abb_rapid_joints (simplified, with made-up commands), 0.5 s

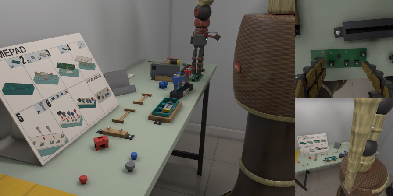R joints 60 15 71 80 0 14 -34, 247 -370 44, 0 0 -100, -44 -90 0, 83. Torso joints 390. Base. Camera 587 939 382, -6 -94 -35, -100 6 0
MoveAbsJ [59.7,14.6,71.1,79.8,0.1,14.4,-33.6], v10, fine, tool0;
g_MoveTo 82.9;
Set_torso [389.8];
Set_base [0.0,0.0,0.0];

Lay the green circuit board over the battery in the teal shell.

MoveAbsJ [59.6,17.5,71.6,77.7,0.2,13.0,-33.5], v50, fine, tool0;
Set_base [-0.1,-0.2,0.0];
